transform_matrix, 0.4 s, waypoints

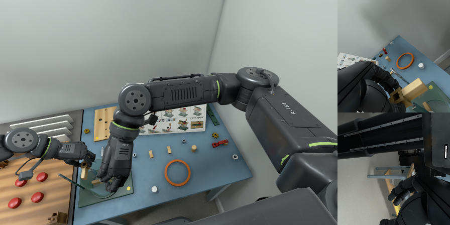R 282 91 405, 2 60 -80, -100 -1 -3, 31, tips 13 17 105, 20 61 105, 6 61 105, -8 34 55, -18 33 50. L 398 216 256, -5 -2 -100, -1 100 -2, 17, tips 12 -23 105, 20 -52 106, 5 -54 105, -9 -35 47, -18 -35 42. Base. Camera 127 -17 810, 60 -16 -79, -25 -97 0
right matrix: 0.021 -1.000 0.018 0.282 -0.800 -0.006 0.600 0.091 -0.599 -0.027 -0.800 0.405; gripper: 0.031; thumb: 0.013 0.017 0.105; index: 0.020 0.061 0.105; middle: 0.006 0.061 0.105; ring: -0.008 0.034 0.055; little: -0.018 0.033 0.050
left matrix: -0.999 -0.011 -0.049 0.398 -0.010 1.000 -0.021 0.216 0.049 -0.021 -0.999 0.256; gripper: 0.017; thumb: 0.012 -0.023 0.105; index: 0.020 -0.052 0.106; middle: 0.005 -0.054 0.105; ring: -0.009 -0.035 0.047; little: -0.018 -0.035 0.042
base: 0.000 0.000 0.000

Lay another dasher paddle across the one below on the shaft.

right matrix: 0.021 -1.000 0.018 0.282 -0.800 -0.006 0.600 0.091 -0.600 -0.027 -0.800 0.405; gripper: 0.032; index: 0.020 0.062 0.105; little: -0.018 0.032 0.049
left matrix: -0.999 -0.037 -0.040 0.398 -0.036 0.999 -0.025 0.214 0.041 -0.024 -0.999 0.247; gripper: 0.003; thumb: 0.014 -0.039 0.100; index: 0.019 -0.042 0.103; middle: 0.005 -0.047 0.102
